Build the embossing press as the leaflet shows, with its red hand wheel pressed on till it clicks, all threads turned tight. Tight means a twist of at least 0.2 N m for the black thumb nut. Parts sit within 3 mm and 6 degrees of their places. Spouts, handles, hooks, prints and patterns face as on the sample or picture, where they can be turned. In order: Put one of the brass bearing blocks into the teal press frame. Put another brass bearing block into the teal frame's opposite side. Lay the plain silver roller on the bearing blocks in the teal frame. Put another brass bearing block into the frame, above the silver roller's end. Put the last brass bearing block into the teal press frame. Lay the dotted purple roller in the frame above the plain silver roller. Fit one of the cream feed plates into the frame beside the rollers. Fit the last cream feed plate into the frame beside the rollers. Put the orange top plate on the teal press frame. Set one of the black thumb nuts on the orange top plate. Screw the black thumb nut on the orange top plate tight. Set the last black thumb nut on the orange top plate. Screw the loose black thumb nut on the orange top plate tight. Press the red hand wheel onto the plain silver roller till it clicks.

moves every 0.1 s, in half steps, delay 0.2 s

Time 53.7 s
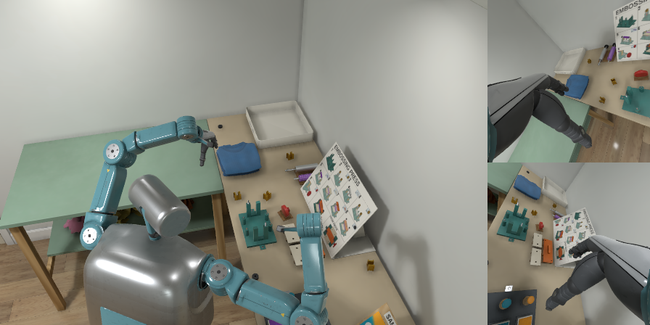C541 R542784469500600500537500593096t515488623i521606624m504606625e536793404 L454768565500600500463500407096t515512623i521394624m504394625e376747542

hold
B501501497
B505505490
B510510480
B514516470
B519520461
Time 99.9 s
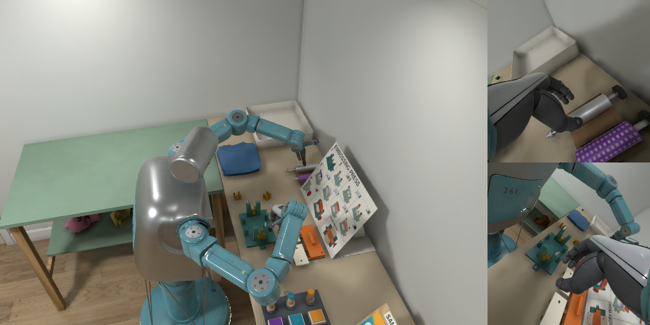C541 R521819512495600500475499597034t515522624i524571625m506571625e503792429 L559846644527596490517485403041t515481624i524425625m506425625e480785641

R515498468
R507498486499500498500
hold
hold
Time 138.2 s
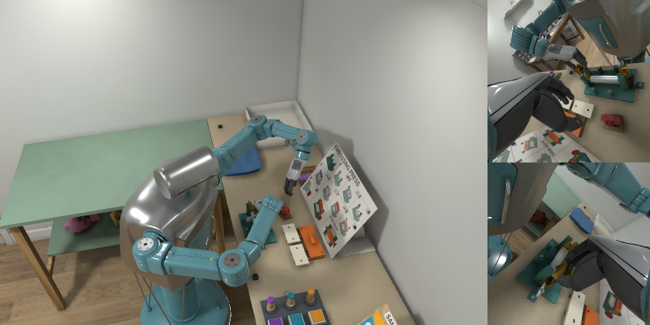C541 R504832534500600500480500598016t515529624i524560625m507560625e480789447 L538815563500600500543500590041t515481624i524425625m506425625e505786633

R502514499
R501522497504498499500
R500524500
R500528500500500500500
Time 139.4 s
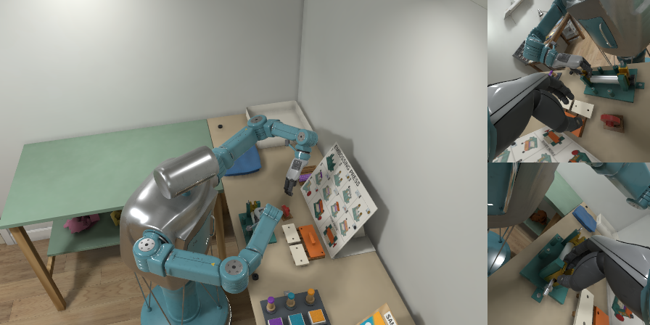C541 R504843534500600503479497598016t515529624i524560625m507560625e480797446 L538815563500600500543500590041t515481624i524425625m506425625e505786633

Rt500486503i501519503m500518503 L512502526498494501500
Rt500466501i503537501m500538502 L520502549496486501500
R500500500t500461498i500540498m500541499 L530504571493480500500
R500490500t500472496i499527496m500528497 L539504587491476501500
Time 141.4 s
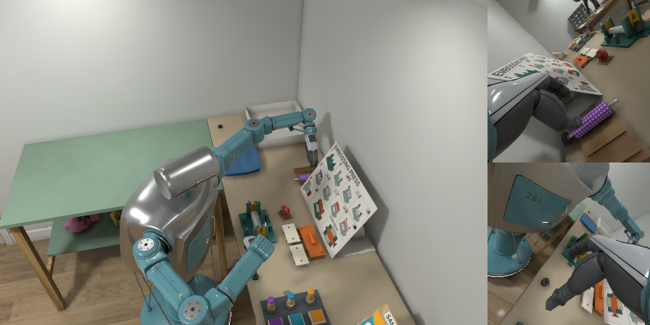C541 R493824478501600502479498598096t515488623i524606624m507606626e454791407 L567838629504598479482521596039t515480624i524426625m506426625e499795638

R480488398 L502524499
R480488401e440494470 L502512499
R481488402 L500508500
R483488408
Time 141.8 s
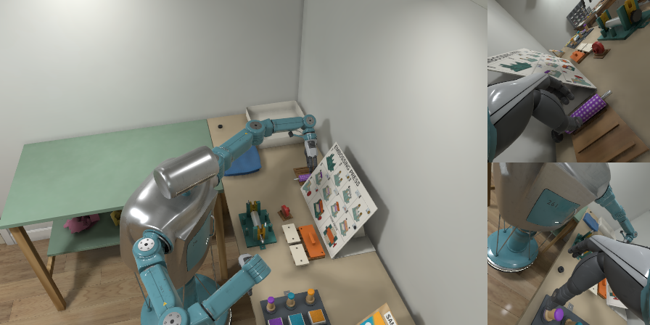C541 R489821457500600501480499598096t515488623i524606624m507606626e441793399 L567846629504598479483521596039t515480624i524426625m506426625e500797638

R486492421
R490496444
R495496467497500499500
R497498485
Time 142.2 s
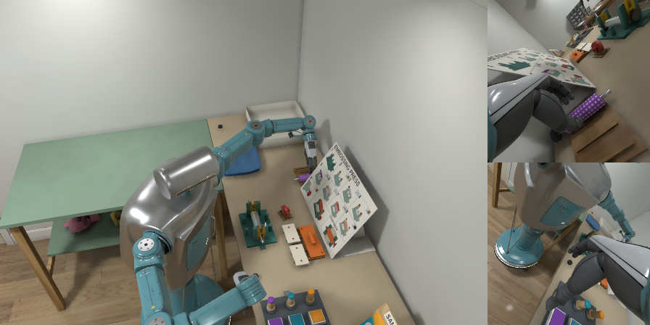C541 R485819438500600501480499598096t515488623i524606624m507606626e431792394 L567846629504598479483521596039t515480624i524426625m506426625e500797638

hold
R500500500
hold
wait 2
L501510497500498500500
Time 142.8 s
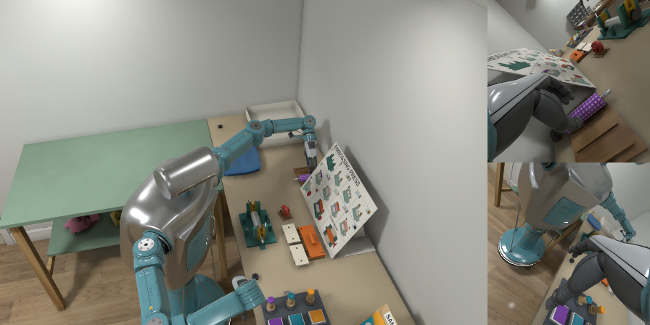C541 R485819435501600500480500598096t515488623i524606624m507606626e429792394 L567846629504598479483521596039t515480624i524426625m506426625e500797638

L499522496
L501534494
L502540492
L503534493
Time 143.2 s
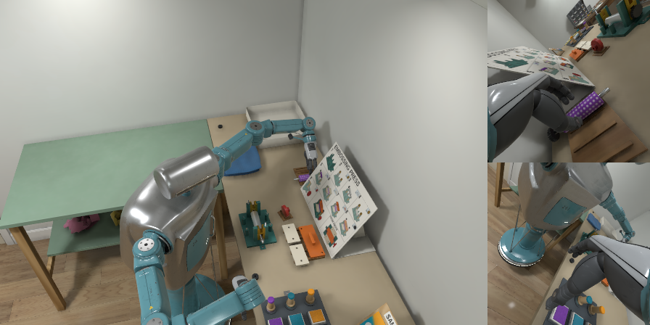C541 R485819435501600500480500598096t515488623i524606624m507606626e429792394 L567849628504598480482521596039t515480624i524426625m506426625e500798638

L501522494
L501512497
L499506498
L500502500
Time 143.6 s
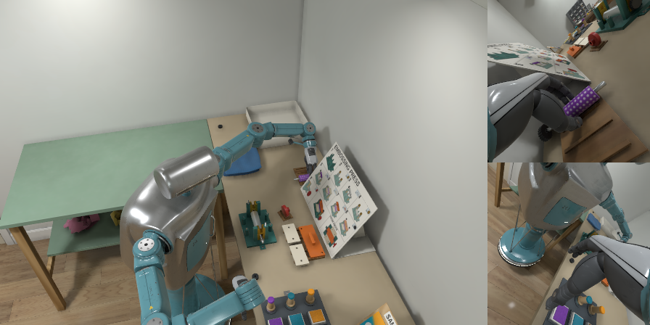C541 R485819436501600500480500598096t515488623i524606624m507606626e429792394 L567856627504598479482521596039t515480624i524426625m506426625e501800637

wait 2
Lt500498500i500502500m500502500
Lt500495500i500505500m500505500
hold
Lt500496500i500505500m500505500
Lt500501500i500505500m500505500
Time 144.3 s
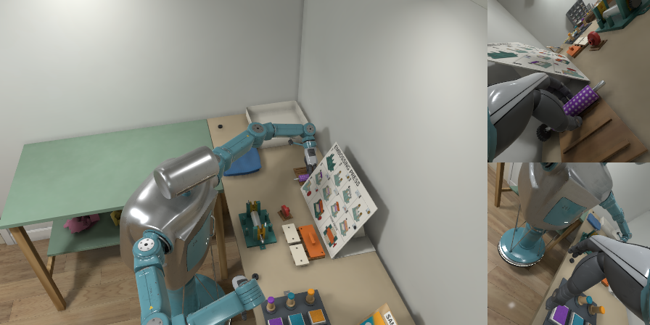C541 R485819436501600500480500598096t515488623i524606624m507606626e429792394 L567856627504598479482521596035t515479624i524428625m506428625e501800637

Lt500499500i499500500m500501500
Lt501489498i499503499m500503499
Lt502479495i499508498m500507497
Lt502474492i499512497m499511496
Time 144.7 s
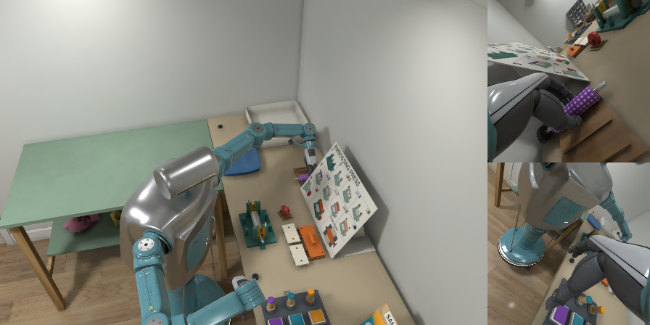C541 R485819435501600500480500598096t515488623i524606624m507606626e429792394 L567856627504598479482521596031t515477624i524432625m506432625e501800637

Lm499512495
Lt502475492i498514496m499514495
hold
Lm500513495
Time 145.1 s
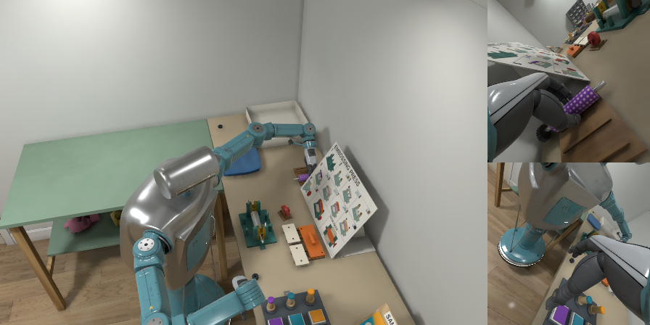C541 R485819436501600500480500598096t515488623i524606624m507606626e429792394 L567856627504598479482521596027t515474624i524432625m506432625e501800637

L500498500
L499488503
L499474506
L497450509501498502500
L494430513503498501500
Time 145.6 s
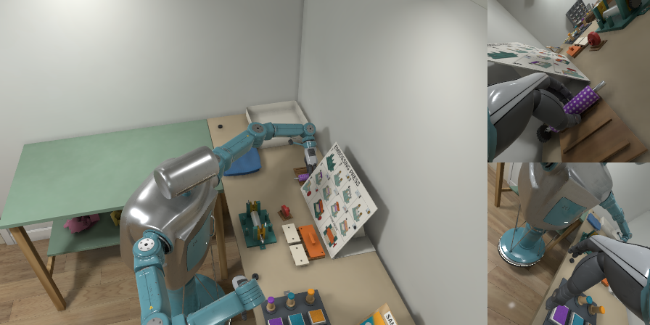C541 R485819436500600500480500598096t515488623i524606624m507606626e429792394 L567855627504598480482521596027t515474624i523433625m507432625e501800637

L489414512506494501500
L482406509509488503500
L474398508515482504500
L468396502518478505500
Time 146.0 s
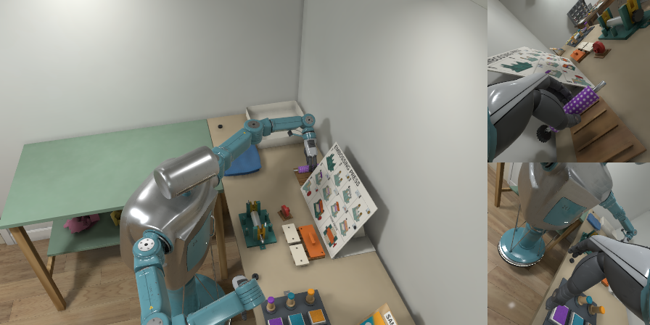C541 R485819436500600500480500598096t515488623i524606624m507606626e429792394 L566842629504598482479519596027t515474624i523433625m507432625e497796640

L465396490516474506500
L462400475513474506500
L459410453511474505500
L457424435507476503500
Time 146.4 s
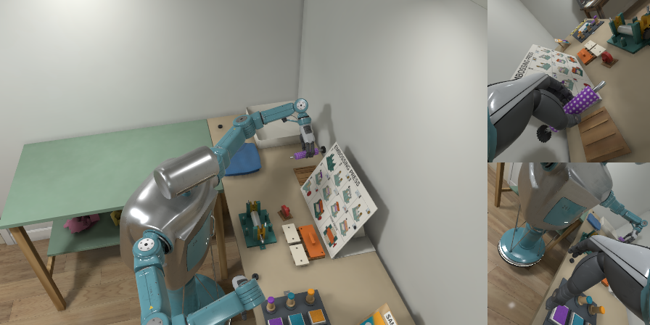C541 R485819436500600500480500598096t515488623i524606624m507606626e429792394 L560820630502600494464506593027t515474624i523433625m507432625e487794645

L460442426504480502500e488504508
L464456428499484503500e494506502
L475470444498488501500
L485482467
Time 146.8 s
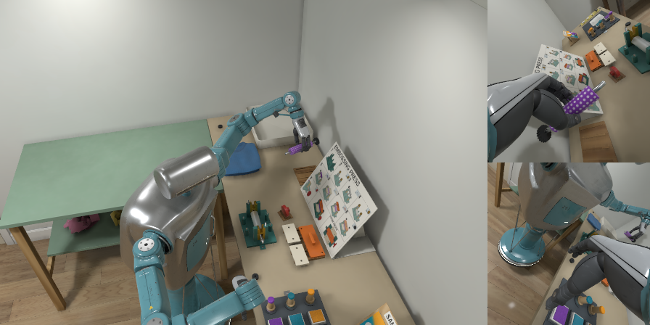C541 R485819436500600500480500598096t515488623i524606624m507606626e429792394 L551804618500600501448499586027t515474624i523433625m507432625e482794647

L495492484498498501500
hold
hold
L500498500
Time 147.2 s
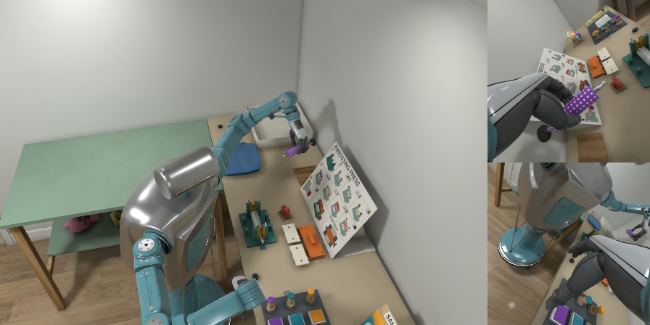C541 R485819436501600500480500598096t515488623i524606624m507606626e429792394 L547800610500600501443499583027t515474624i523433625m507432625e482794647

B500500501
B498499507
B495498518
B491497532
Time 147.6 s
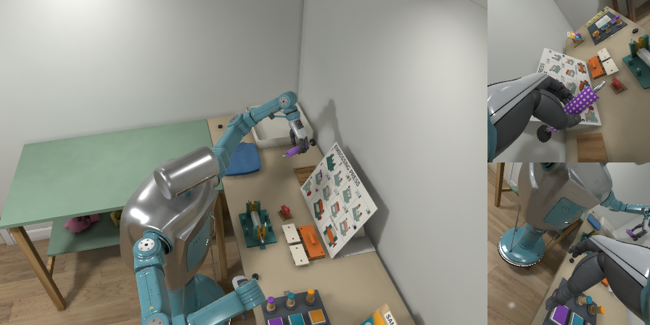C541 R485819436501600500480500598096t515488623i524606624m507606626e429792394 L547800610499600500443499582027t515474624i523433625m507432625e482794647

B487495544
B484494554
B482492563
B481491569
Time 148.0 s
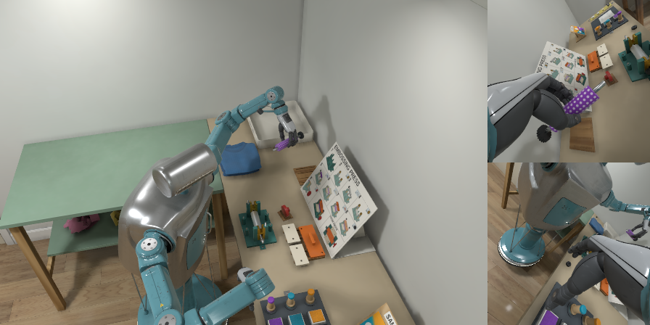C541 R490819445500600500469500595096t515488623i524606624m507606626e438792397 L533800625499600500435499576027t515474624i523433625m507432625e468794654

B480491573
B479491574
B479491573
B481492569
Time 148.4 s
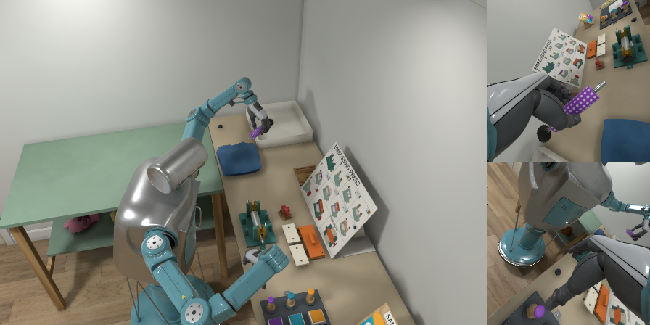C541 R498819465500600500450500586096t515488623i524606624m507606626e456792406 L501800650499600500420500560027t515474624i523433625m507432625e432794664

B483493563
L502500499 B485493555
B487494546
B490496534
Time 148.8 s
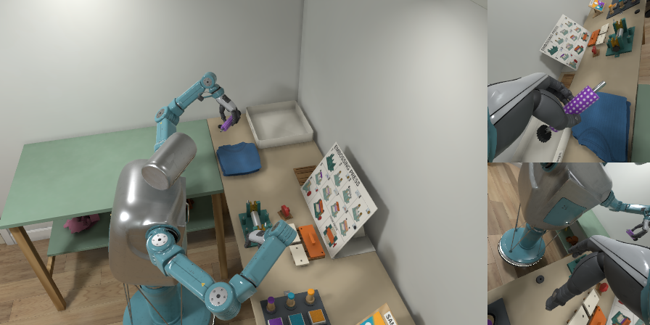C541 R501819485500600500433500574096t515488623i524606624m507606626e472792419 L466800666500600500409500543027t515474624i523433625m507432625e395794666

B494498521
Li499512497m499513495 B498500509
hold
hold
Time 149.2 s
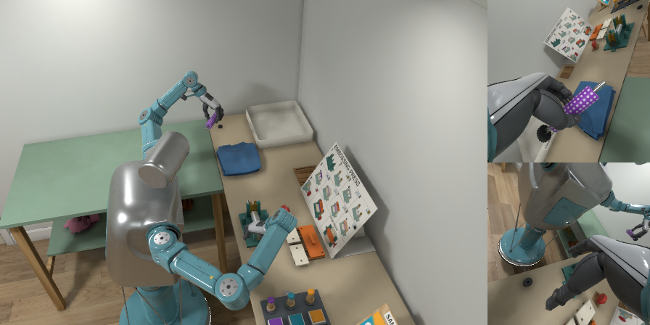C541 R500819493500600500427500568096t515488623i524606624m507606626e480792427 L449800671500600500406500534027t515474624i523433625m507432625e375794664

hold
hold
L505502489500498500500
L511504473500496500500
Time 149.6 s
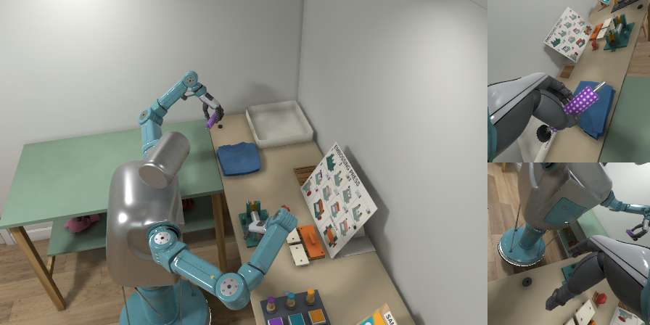C541 R501819494500600500427500568096t515488623i524606624m507606626e480792427 L450800671499600500406500534027t515474624i524432625m506432625e375794664

L520510451500494500500
L527514429500492500500
L535518412500488500500
L540520404500488500500
